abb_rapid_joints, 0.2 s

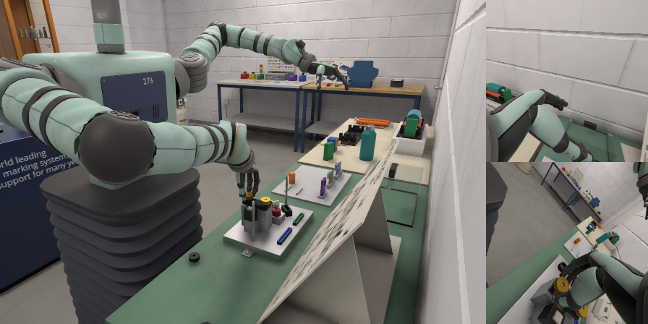R joints 82 26 -86 107 84 -48 22, 319 115 106, 0 0 -100, -4 100 0, 22, tips 13 21 104, 20 56 105, 5 56 105. L joints 75 130 -88 111 -45 22 -158, 408 513 340, 49 -59 -64, -77 -64 0, 81, tips 13 9 104, 18 -86 105, 4 -88 105. Torso joints 315. Base. Camera 682 -500 469, -49 80 -36, 86 52 -2
T_ROB_R: MoveAbsJ [82.1,25.9,-86.3,106.7,84.2,-47.9,21.9], vmax, fine, tool0;
T_ROB_R: g_MoveTo 22.5;
T_ROB_R: Set_thumb [12.9,20.9,104.1];
T_ROB_R: Set_index [20.2,56.0,105.3];
T_ROB_R: Set_middle [5.1,56.0,104.9];
T_ROB_L: MoveAbsJ [75.5,130.3,-88.0,111.4,-45.2,21.8,-158.1], vmax, fine, tool0;
T_ROB_L: g_MoveTo 80.6;
T_ROB_L: Set_thumb [13.0,8.6,103.5];
T_ROB_L: Set_index [17.9,-85.9,105.3];
T_ROB_L: Set_middle [3.6,-87.7,105.2];
Set_torso [315.1];
Set_base [0.0,0.0,0.0];

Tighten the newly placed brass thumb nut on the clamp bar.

T_ROB_R: g_MoveTo 1.0;
T_ROB_R: Set_thumb [14.5,38.4,98.8];
T_ROB_R: Set_index [18.8,46.2,102.4];
T_ROB_R: Set_middle [5.1,46.6,101.7];
T_ROB_L: MoveAbsJ [75.4,130.3,-87.9,111.4,-45.3,21.8,-158.0], vmax, fine, tool0;
T_ROB_L: Set_thumb [12.9,8.6,103.5];
T_ROB_L: Set_index [17.9,-87.5,105.4];
T_ROB_L: Set_middle [3.7,-87.3,105.1];
Set_base [0.0,-0.1,0.0];
